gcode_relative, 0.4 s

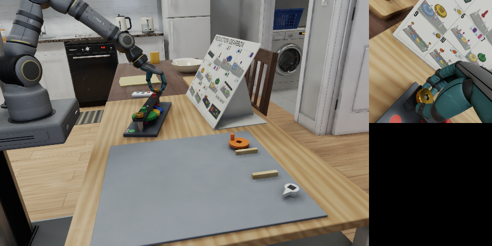R 505 117 76, -1 1 -100, 99 -16 -1, 20, tips 13 23 104, 20 56 105, 5 56 105. Base. Camera 443 -945 363, 15 91 -39, 98 -18 -4

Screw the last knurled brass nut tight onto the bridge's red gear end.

G91 G1 X0.6 Y0.0 Z0.9 A0.2 B-0.3 C-45.1 S5.7
